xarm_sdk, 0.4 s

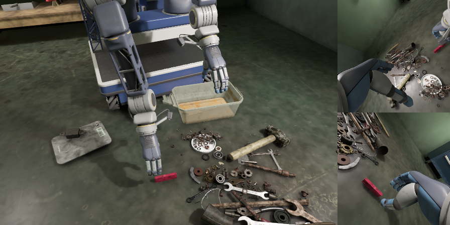R 738 -180 82, -1 0 -100, 99 -16 -1, 41, tips 13 12 105, 18 66 106, 3 66 106, -11 66 102. L 634 67 278, 0 0 -100, -100 0 0, 81, tips 13 10 103, 18 -89 104, 3 -89 105, -11 -90 102. Camera 1187 -274 666, -74 25 -62, 35 94 -5
right.set_servo_cartesian([737.8, -179.5, 82.1, -179.6, 0.1, 80.9])
right.set_gripper_position(434)
right.move_thumb(12.6, 12.1, 104.5)
right.move_index(17.8, 66.0, 105.6)
right.move_middle(2.9, 65.7, 105.6)
right.move_ring(-10.7, 66.4, 102.2)
left.set_servo_cartesian([634.0, 67.3, 278.5, 179.9, 0.0, -90.0])
left.set_gripper_position(850)
left.move_thumb(12.6, 10.3, 103.3)
left.move_index(17.8, -89.0, 104.3)
left.move_middle(3.4, -89.5, 105.3)
left.move_ring(-10.6, -90.1, 102.1)

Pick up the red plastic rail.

right.set_servo_cartesian([747.5, -172.9, 69.5, -180.0, -0.1, 81.9])
right.set_gripper_position(433)
right.move_thumb(12.8, 12.1, 104.5)
right.move_index(17.8, 65.7, 105.8)
right.move_middle(3.0, 65.7, 105.6)
right.move_ring(-10.7, 66.0, 102.0)
left.set_servo_cartesian([634.0, 67.5, 278.5, 179.9, 0.0, -90.0])
